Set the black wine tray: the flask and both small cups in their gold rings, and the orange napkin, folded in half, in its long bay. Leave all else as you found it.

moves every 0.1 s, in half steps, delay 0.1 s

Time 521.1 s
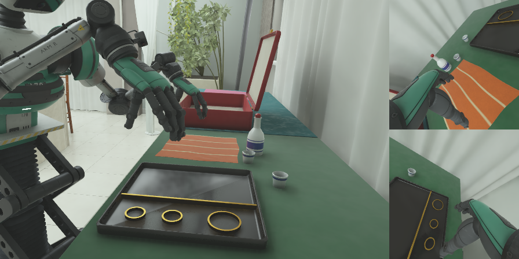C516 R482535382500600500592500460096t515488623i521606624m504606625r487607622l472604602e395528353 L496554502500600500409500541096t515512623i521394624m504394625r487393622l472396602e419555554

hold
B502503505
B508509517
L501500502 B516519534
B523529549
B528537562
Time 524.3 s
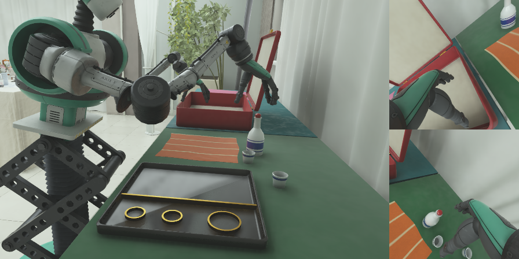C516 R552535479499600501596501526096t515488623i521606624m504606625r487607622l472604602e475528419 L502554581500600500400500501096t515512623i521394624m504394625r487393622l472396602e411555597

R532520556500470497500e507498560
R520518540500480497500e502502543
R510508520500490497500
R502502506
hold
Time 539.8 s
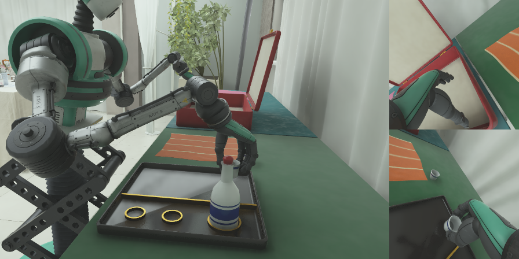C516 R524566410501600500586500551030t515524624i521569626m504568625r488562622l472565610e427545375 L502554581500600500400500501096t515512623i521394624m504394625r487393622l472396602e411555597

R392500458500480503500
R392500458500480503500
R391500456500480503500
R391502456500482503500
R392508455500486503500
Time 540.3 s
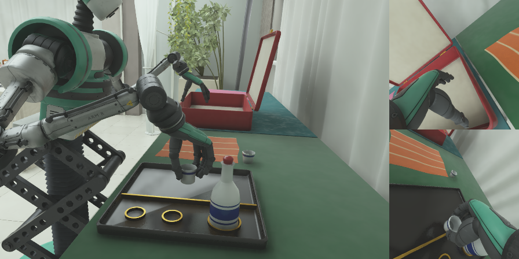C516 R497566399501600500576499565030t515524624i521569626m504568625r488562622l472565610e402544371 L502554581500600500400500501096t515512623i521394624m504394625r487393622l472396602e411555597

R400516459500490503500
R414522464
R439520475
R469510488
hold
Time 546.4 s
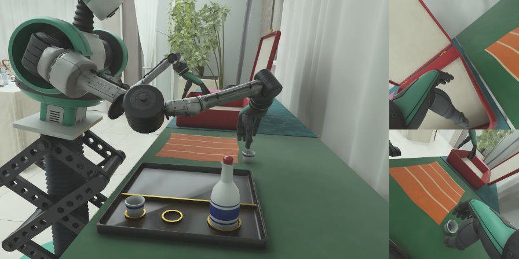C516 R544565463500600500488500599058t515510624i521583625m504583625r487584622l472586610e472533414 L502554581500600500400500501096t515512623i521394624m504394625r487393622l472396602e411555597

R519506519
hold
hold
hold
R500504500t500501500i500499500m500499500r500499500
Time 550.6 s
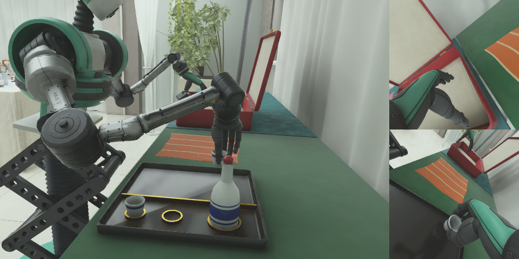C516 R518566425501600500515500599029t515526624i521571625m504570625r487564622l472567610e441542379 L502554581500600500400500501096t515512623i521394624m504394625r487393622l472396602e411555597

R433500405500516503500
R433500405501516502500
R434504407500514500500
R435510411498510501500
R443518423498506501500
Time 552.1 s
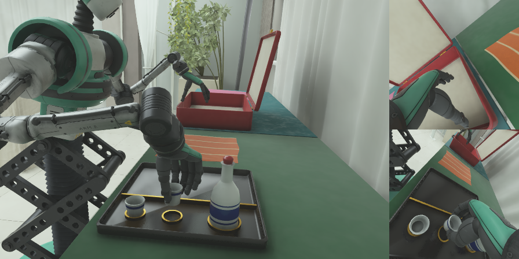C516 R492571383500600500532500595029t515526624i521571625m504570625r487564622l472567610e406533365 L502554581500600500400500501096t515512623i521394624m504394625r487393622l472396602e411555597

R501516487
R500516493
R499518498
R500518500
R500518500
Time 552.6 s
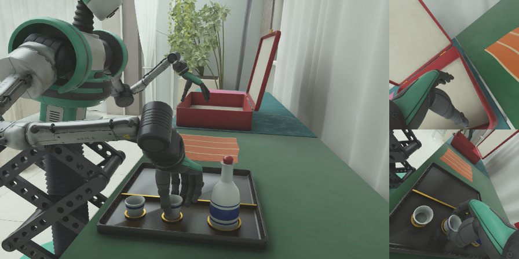C516 R492576380500600500532500595029t515526624i521571625m504570625r487564622l472567610e406534365 L502554581500600500400500501096t515512623i521394624m504394625r487393622l472396602e411555597

hold
hold
Rt502518495i499487497m500494498
Rt501506498i500495499m500498499
Rt500499500i500501500m500501500r500501500l500501500
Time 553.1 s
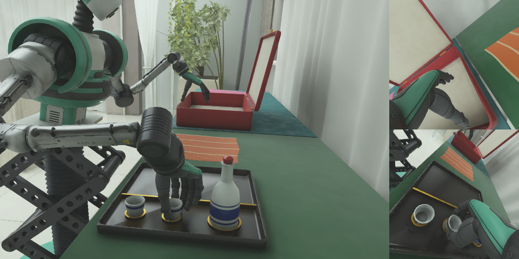C516 R492578380500600500532500595029t515525624i521571625m504569625r487564622l472567610e406534366 L502554581500600500400500501096t515512623i521394624m504394625r487393622l472396602e411555597

Rt500499500m500502500r500502500l500502500
Rt500499500i500502500m500502500r500503500l500503500
Rt500499500i500502500m500503500r500503500l500503500
Rt500494500i500506500m500505500r500507500l500507500
R498500501i500505500r500510500l500510500
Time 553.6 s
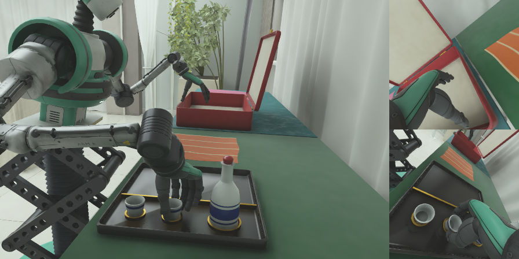C516 R492578380500600500532500595035t515523624i521573625m504572625r487567622l472569610e406535366 L502554581500600500400500501096t515512623i521394624m504394625r487393622l472396602e411555597

Ri500502500
R500500500
hold
hold
hold
R500480500t500497500i500502500m500503500r500503500l501503500 L509502476500502500500t500495501i500505501m500506500r500506500l500504502
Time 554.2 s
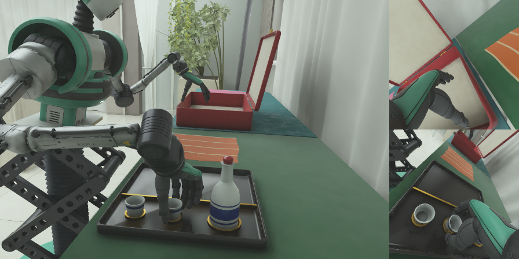C516 R492578380500600500532500595044t515517624i521577625m504576625r487577622l472579610e406535366 L502554581500600500400500501096t515512623i521394624m504394625r487393622l472396602e411555597

R500460503 L522502452500506500500t500489501i500511501m500511500r500511500l500508504
R499444516500498500500r500502500 L528502440500516500500t500489501i500512501m500512500r500512500l500508504
R498440534 L524504442500524500500t500488500i500512500m500512500r500512500
R497438560500496500500e501484494 L521504447500532500500t500488500i500511500m500512500r500512500l501506503
R493446582500496500500e501486494 L520504453499536498500t500488500i500511500m500512500r500512500l501510503
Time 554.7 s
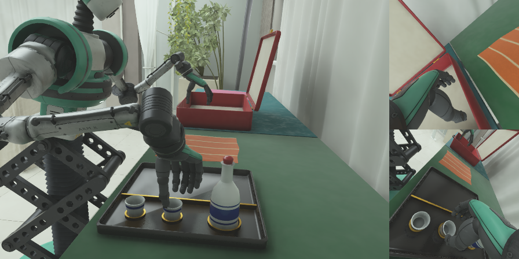C516 R492569383500600500531500595049t515514624i521579625m504579625r487580622l473582610e407533365 L507555571499600500401499511077t515499624i521408626m504407625r488407622l472404606e417554598

R492464598500494500500e502490496 L521502455499538498500t500496500i500501500m500501500r500506500l500509502
R493482605e508494497 L520504453500538500500t500487500i500506500m500503500r500505500l500509501
R495492608502494499500e512490496 L520500453500538500500t500497500i500504500m500504500r500503500l500503500
R495500611502494499500e521482495 L518502454499538498500t500497500i500504500m500505500l500503500
R500500612502494499500e534470492 L520502456499538498500t500497500i500503500m500502500
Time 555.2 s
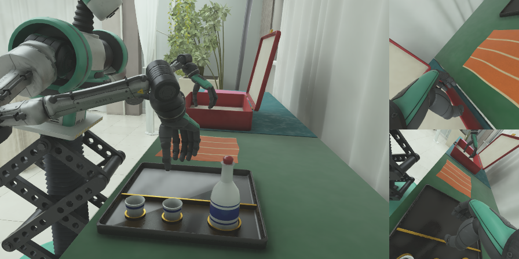C516 R490561407500600499527501596049t515514624i521579625m504579625r487580622l473582610e408529364 L512556559499600501409499542051t515484625i521419626m504417625r488419622l473417609e426552597

R506500610502496499500e549482499 L518502454499538498500t500501500i500501500m500501500
R514500607503496500500e563524515 L521502455500538500500t500501500m500501500
R521500609504496499500 L521502455500538500500
R517500611502494499500 L520504453500538500500
R510500612502494499500 L518502454500538500500
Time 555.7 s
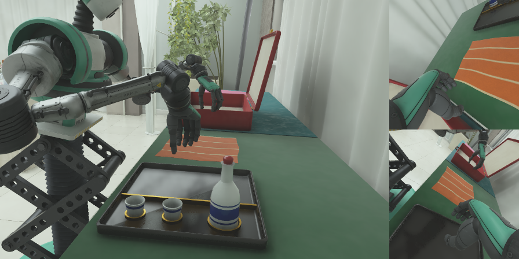C516 R492561434499600500523501597049t515514624i521579625m504579625r487580622l473582610e422531366 L517557547500600501428499570050t515485625i521421626m504420625r488420622l472418609e436551593

R500498612502494499500 L518502454498538501500
R493500612502496499500 L520502456499538498500
R490500612502496499500 L518502454499538498500
R487500611502494499500 L518502454500538500500
R481498609502494499500 L520502456500538500500
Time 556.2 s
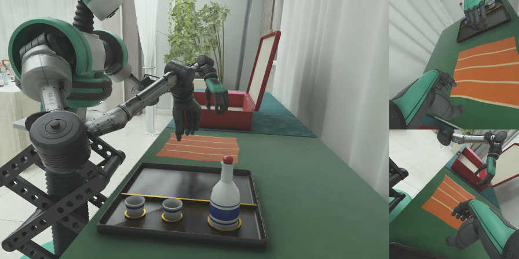C516 R492561463500600500518501598049t515514624i521579625m504579625r487580622l473582610e440544380 L522558536500600500455500590050t515485625i521421626m504420625r488420622l472418609e448550586

R474498606500494500500 L520502456500538500500
R471498606 L518502454500538500500
R468500605502496499500 L518502454500538500500
R471500606502496499500 L520502456500536500500
R476500605502496499500 L520502453500536500500
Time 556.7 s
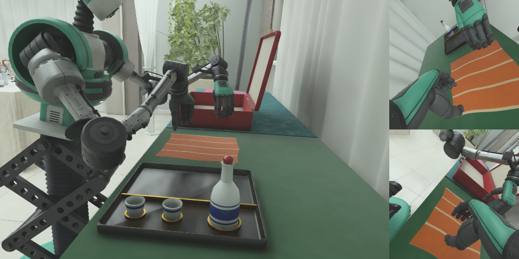C516 R486561490500600499513501599049t515514624i521579625m504579625r487580622l473582610e454550398 L527559524500600500488500599050t515485625i521421626m504420625r488420622l472418609e459546576

R484498596 L524502445500530500500
R488500578 L527504435502522499500
R494500546 L529504431502512499500
L527504435
L518500457499502498500
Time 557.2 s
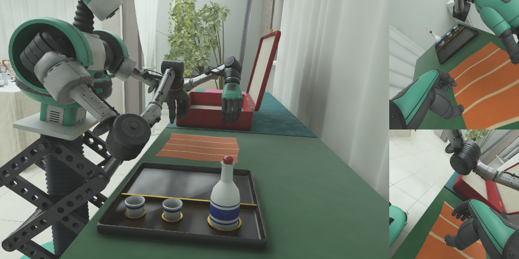C516 R482561511500600499512501599049t515514624i521579625m504579625r487580622l473582610e461551415 L534560510499600501511499599050t515485625i521421626m504420625r488420622l472418609e470540563

hold
hold
hold
hold
R502510499 L502512499
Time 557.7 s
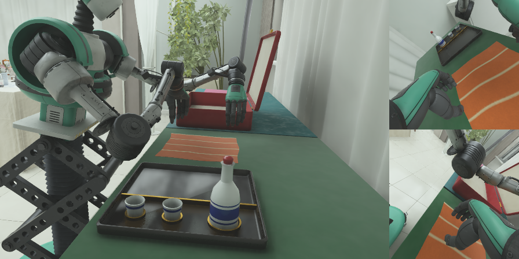C516 R482561511500600500512500599049t515514624i521579625m504579625r487580622l473582610e461552415 L536560504500600500512500599050t515485625i521421626m504420625r488420622l472418609e472538559

R503520498 L503522498
R503530498 L502532496
R503532498 L502532496
R503532498501500502500 L502534496
R505530496 L503532498
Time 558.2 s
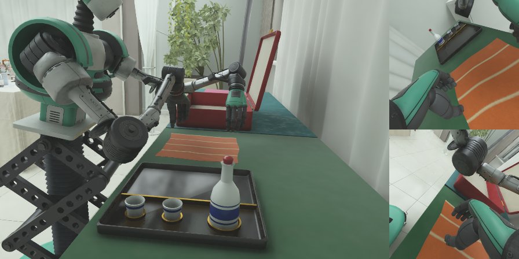C516 R482566511500600500512500599049t515514624i521579625m504579625r487580622l473582610e459553414 L537566504500600500512500599050t515485625i521421626m504420625r488420622l472418609e471540558

R504530499 L505532496
R504532499 L505532496
R503532498 L502532496497500500500
R503534498 L500532497
R500534500 L500532497
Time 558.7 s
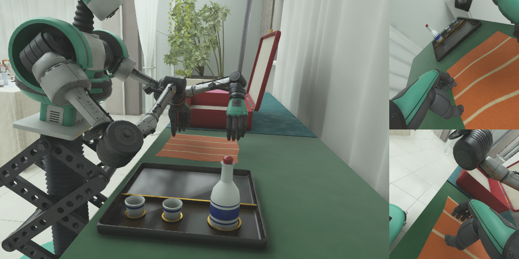C516 R484574510500600500512500599049t515514624i521579625m504579625r487580622l473582610e456556412 L538574503500600500512500599050t515485625i521421626m504420625r488420622l472418609e470542557

R500532500 L502532499
R499526498 L500528500
R499522498 L498522501
R498518501 L500518500
R498514501 L500514500
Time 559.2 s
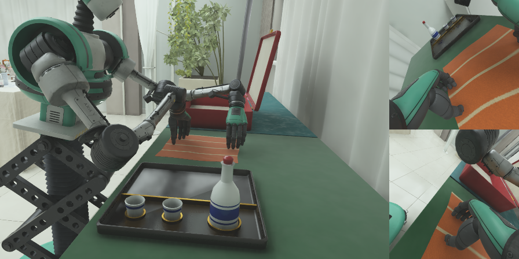C516 R484582510500600501512500599049t515514624i521579625m504579625r487580622l473582610e454558411 L538582503500600499512501599050t515485625i521421626m504420625r488420622l472418609e468545556

R500512500t500501501m500501501 L500508500
Li500499500
Rt501501501i500502500
Li500498500
Rt501503500i500497500m500498500r500497500l500499500 Lt500497500i500502500m500503500r500503500l500502500
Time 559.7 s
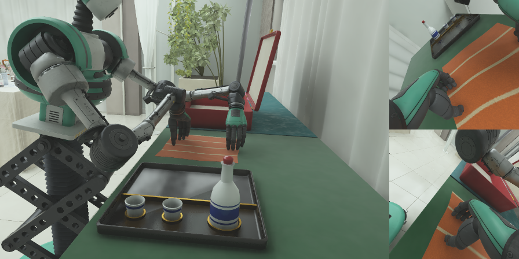C516 R484582511500600500512500599050t515514624i521579625m504579625r487580622l473582610e454558411 L538583502500600498512502599049t515486624i521422625m504421625r488420622l472418609e468545556

R500508500t501509500i500491500m500492500r500491500l500493500 Lt500492500i500508500m500508500r500508500l500508500
R500504500t500512500i500488500m500488500r500488500l500490500 L501504502t500488500i500512500m500512500r500512500l500512500
Rt500504500i500488500m500498500r500488500l500490500 Lt500488500i500512500m500512500r500512500l500511500
Ri500495501m501500500r500496500 Lt500489500i500500499m500511500r500511500l500510500
Rt501515497i500496499m500498499r500498500l500495500 Lt500496500i500497499m500505500r500505500l500505500
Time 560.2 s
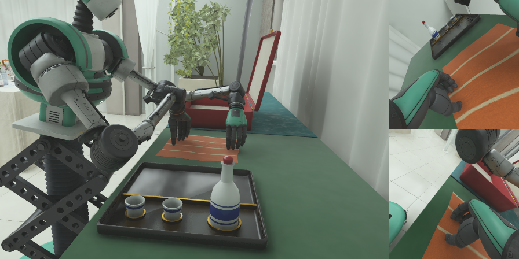C516 R484582510500600500512500599038t515516625i521567625m504572625r487567622l473572610e454558411 L538583502500600498512502599030t515475625i521427626m504433625r488433622l472431609e468545556

Rt502527494i499491497m500492498 Lt500496500m500504500r500503500l500504500
R500504500t503534490i499487495m500489497r500498500l500497500 Lt500496499i500505500m500501500l500501500
Ri499487496m500491498r500496500l500496500 Lt501485495i500512498m500504498
Rt502514495i500491497m500492499r500495500l500495500 Lt503474490i499518497m500508497r500501500l500501500
Ri500490498m500494500r500495500l500495500 Lt503475489i499518496m500508497r500501500
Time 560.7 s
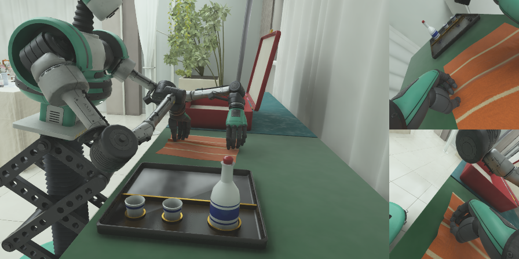C516 R484582510500600501512499599000t516546617i520558623m504562623r487564622l473566610e453558411 L538583502500600499512501599012t516462622i521430625m504439624r488437622l472435609e468545556

Rt501508497i500489497m500495499r500495500l500495500 Li500513497m500506498r500502500l500502500
Rt501509497i500489497m500495499r500495500l500495500 Lt501492497i500508498m500505499r500503500l500503500
Rt501505499i499491498m500496500r500495500l500495500 Lt500495499i500507499m500503500r500503500
Rt501501501i499494499m500498501r500496500 Lt500498500i500506499r500503500l500503500
Rt500498502i499495499r500496500l500496500 Lt499502502i500504499m500502500r500503500l500503500
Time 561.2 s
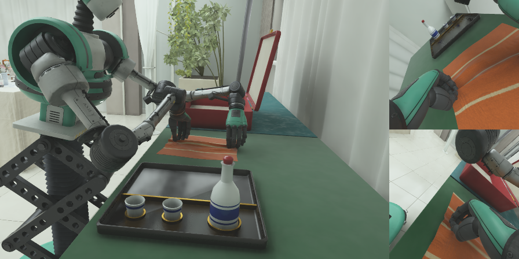C516 R484582510500600501512499599000t516547619i521554624m504556623r487556622l472558610e453558411 L538583502500600499512501599000t517450618i521438624m504445624r488441622l472439609e468545556

Rt500496502i500497499m500500501r500497500 Lt499505503i500502500m500501501r500503500l500503500
Rt500486505i501509501m500506502r500508500l501505499 Lt498507504i500501500
Ri501510501r500507499 Lt499508503i500500501r500502500l501502500
Ri501512502r500508500 Lt499506502r500502500
Rt500493501m500504501r500503500l499505500 Lt499504501l500502500
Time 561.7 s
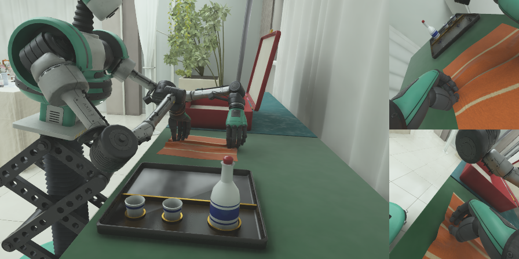C516 R484582510500600501512499599007t515537623i521560624m504560625r487560621l473561609e453558411 L538583502500600499512501599000t516458622i521439625m504446625r488445622l472443609e468545556

R500500500t500493501i500506501 L500500500i500499500
Rt500493501
Rm500502501
Rt500496501i500502501m500500501
hold
Ri500500501 Lt500503502m500500501r500501500l500502500
R500504500i500499501 Lt500499502i500503501m500504501r500505500l500506500
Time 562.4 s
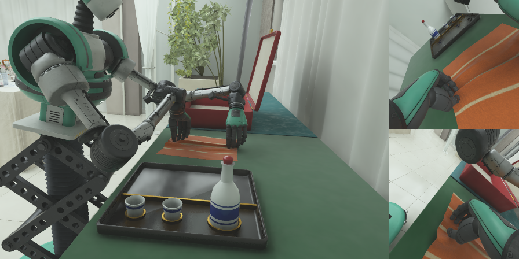C516 R484582510500600501512499599018t515530624i521565626m504562626r487562622l472564609e453558411 L538583502500600499512501599003t515460623i521438625m504446625r488446622l472444609e468545556

R501506502t500499501 L500502500500502500500t500498501
R501508502500502500500i500499500m500501500 L500502503t500495500i500504500m500505500r500506500l501505500
Rt500501500i500499499m500500499 L500502503t500493499i500507499m500505499
R502508499i500499499
Rt500502500 L501502502t500494499i500505500m501502499
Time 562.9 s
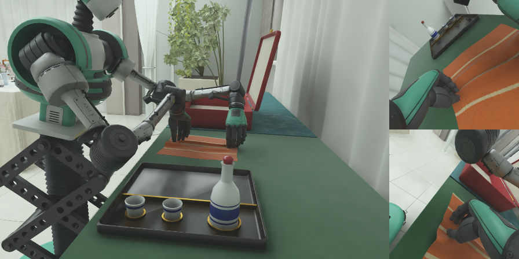C516 R484582511500600501513499599018t515529625i521563626m504562626r487562622l472564609e453558411 L538583502500600499513501599000t515459625i521443625m503449626r487452622l472451610e469545556

R500506500t500502500i500499500 Lt500498499i500505500
R500504500 Li500506500
R500502500t500502499 L501500502i500507499
R501498502 L501498502t500496499
R501494502t500502499 L501492502t501488496i499507497m500504498
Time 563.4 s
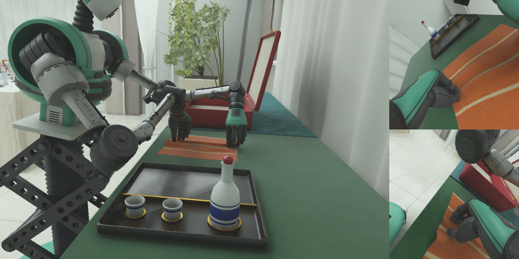C516 R484582510500600500513500599016t515531625i521562626m504562625r487562622l472564609e453558411 L538583502500600499513501599000t515460625i521446627m504449626r488453622l473451610e469545556

R501486502 L498486501t501480493i499511496m500506497
R498478501 L498478501t502475490i499513494m500507496
R498470501 L500472500
R500464500 L500464500i498512495m501507497
R500460500t500499500 L499460498t503475491
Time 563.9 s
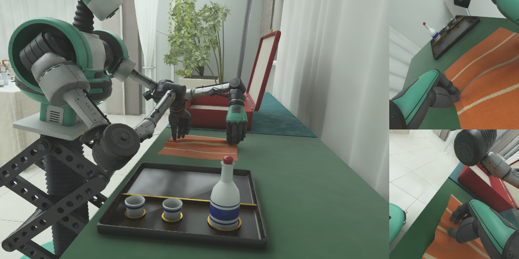C516 R484578511500600501513499599014t515533624i521562626m504562625r487562622l472564609e455557412 L538579503500600499512501599000t514460625i523450625m503451625r488453622l473451610e469544556

R500468500 L500468500
hold
Lt503475490i498512495m501508496
hold
hold
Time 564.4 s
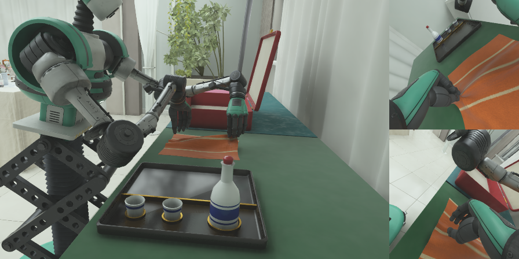C516 R484572511500600501513499599015t515532624i521562626m504562625r487562622l472564609e457555413 L538573503500600499513501599000t514459626i522450626m504450626r488453622l473451610e470542557

hold
hold
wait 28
R501498502t500495500i500505499m500505500r500505500l500505500
R501498504t500490500i500511499m500511500r500509500l500510500
R501500504t500487500i500514500m500513500r500513500l500513500
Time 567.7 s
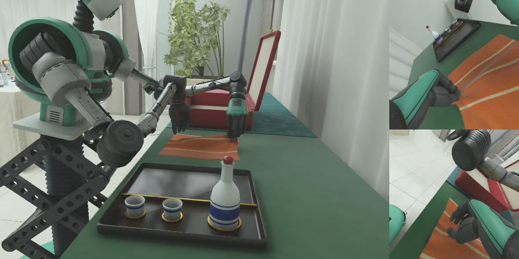C516 R484572511500600501513499599016t515531624i521562625m504563625r487563622l472565609e457555413 L538573503500600499513501599000t514458625i522449626m504450626r488453622l473451610e470542557

Rm500510500r500510500
R500502500
R500506500i500501500
R500510500
R500510500
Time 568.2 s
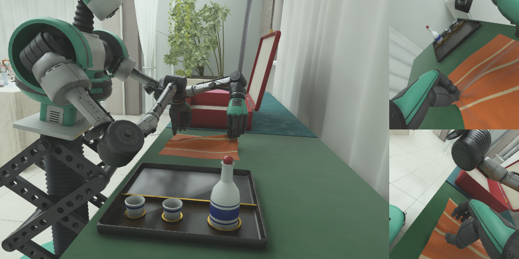C516 R484573511500600501513499599043t515518624i521576625m504576625r487576622l472578609e457555413 L538573503500600499513501599000t514459625i522449626m504450626r488453622l473451610e470542557

hold
hold
hold
R498506501
R498514501
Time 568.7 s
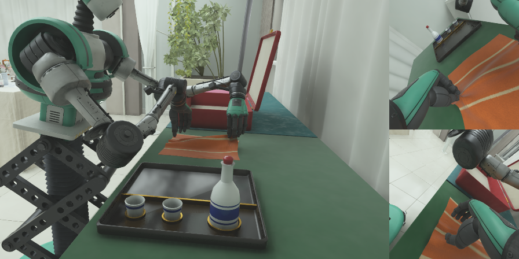C516 R484574511500600501513499599043t515518624i521576625m504576625r487576622l472578609e456556413 L538573503500600499513501599000t514459625i522449626m504450626r488453622l473451610e470542557

R500520500
R500520500
R499520498
R499520498
R500518500
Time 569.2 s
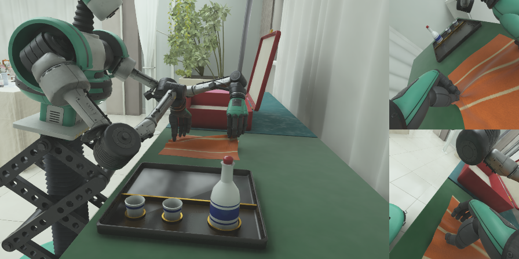C516 R484579511500600501513499599043t515518624i521576625m504576625r487576622l472578609e455557412 L538573503500600499513501599000t514459625i522449626m504450626r488453622l473451610e470542557

R498516501
R498514501
R500514500
hold
R500510500
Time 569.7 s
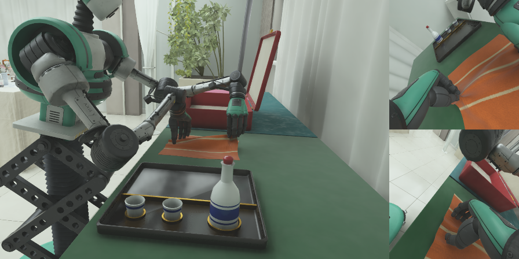C516 R484582511500600501513499599043t515517624i521576625m504576625r487576622l472578609e454558412 L538573503500600499513501599000t514458625i522449626m504450626r488453622l473451610e470542557

hold
Rt500500501
Rt500503501i500498501m500498501r500497500l500496500
R499508496t500508500i500492500m500492500r500491500l500490500
R500508493t500512500i500488500m500488500r500488500l501487500
R500508493t500513500i500486500m500488500r500489500l501494500
R500508493t500507499i500495499m500499500r500496500l500497500
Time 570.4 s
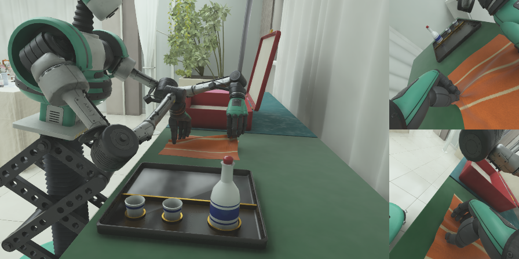C516 R484582511500600501513499599036t515519625i521572626m504569625r487569622l472569609e454558412 L538573503500600499513501599000t514458625i522449626m504450626r488453622l473451610e470542557

R498508494t501521495i499489497m500496499r500495500l500496500
R499508496t503533489i499484494m500492497r500495500l500493500
R499506496t503534488i499484495m500490497
R501504494t502520492
R498504491t502513494m500496499r500497500l500498500
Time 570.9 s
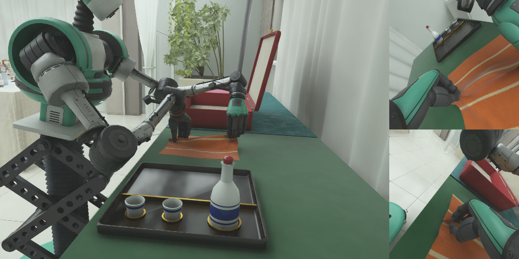C516 R484582510500600501513499599000t516543620i520556623m504558623r487559622l472561609e453558410 L538573503500600499512501599000t514458625i522449626m504450626r488453622l473451610e470542557

R498504491t501509497i500492498m500498500r500497500l500497500
R498504491t501504499i500493499m500499501r500497500l500497500
Rt500499501i500494499m500500501r500497500l500497500
R498506494t500497502i500495499r500497500l500497500
Rt499496502
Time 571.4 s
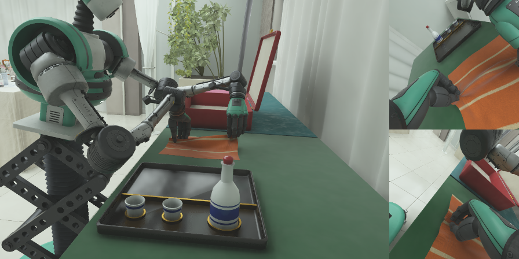C516 R484582509500600502513498599000t516544621i521558625m504556624r487555622l472557609e452558409 L538573503500600499512501599000t514458625i522449626m504450626r488453622l473451610e470542557

Rt500496502i500497500m500500501r500498500
Rt500496501i500498500l500499500
Rt500496501l500499500
R499504496t500502500i500496499m500498500r500499500
Rt501509497i500493498m500497499l500499500
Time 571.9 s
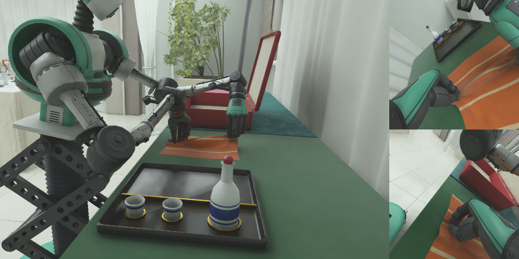C516 R484582508500600502513498599003t516538623i521557625m504556625r487552622l472554609e452558409 L538573503500600499513501599000t514458625i522449626m504450626r488453622l473451610e470542557

R499502496t501516494i500489496m500495498
R500500497t501514494i500490496r500499500l500499500
hold
R499496498
R499492498m501497499l500499500
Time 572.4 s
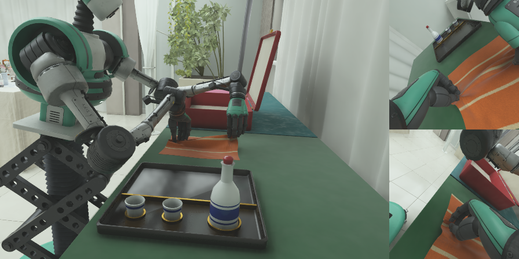C516 R484582508500600501513499599000t516543622i522555625m504553624r487551622l472553609e452558409 L538573503500600499513501599000t514458625i522449626m504450626r488453622l473451610e470542557

R500488500t501512495i499490497r500499500
R500482500
R498474501
R498466501t501513495i498490496m500496499
R500458500r500499500l500499500
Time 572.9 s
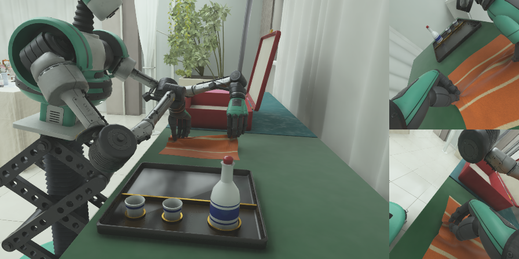C516 R484579508500600501513499599000t516543622i522555625m505553624r487550622l472552609e453557409 L538573503500600499513501599000t514458625i522449626m504450626r488453622l473451610e470542557

R500462500i499489496
Rt502514495
R500494500
R500500500m500496498r500499500l501499500
Rt501514494i498488495
R499494498500498500500 L498492501500498497500
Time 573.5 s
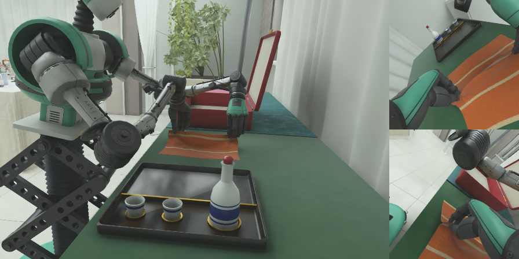C516 R484572508500600501513499599000t516543623i522555626m504553625r487549622l472551609e456555410 L538573503500600499513501599000t514458625i522449626m504450626r488453622l473451610e470542557

R498480497500494500500 L497480502501494494500
R496466495500490500500 L494466505500490490500
R494454495500488500500t502514494 L493456508499488488500
R494448492499486498500 L491450512501486487500
R493444490500486500500 L491444512499486486500
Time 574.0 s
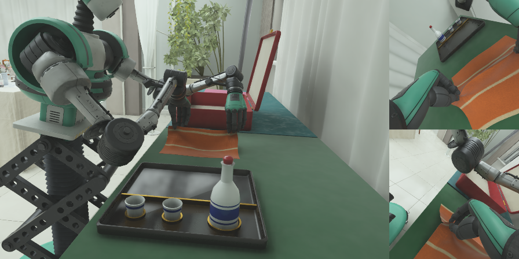C516 R483566507500600501507499600000t515543623i521555626m504553625r487549622l473550609e458553410 L537567504506600499507500600000t514458625i522448626m504450626r488453622l473451610e468543560

R492442489500484500500 L488442511500484483500
R491436487500482500500 L486438515500484483500
R488434484500482500500 L483436517501482482500
R488434484500482500500 L483438520501480482500
R487440482498480501500 L480444517501480484500
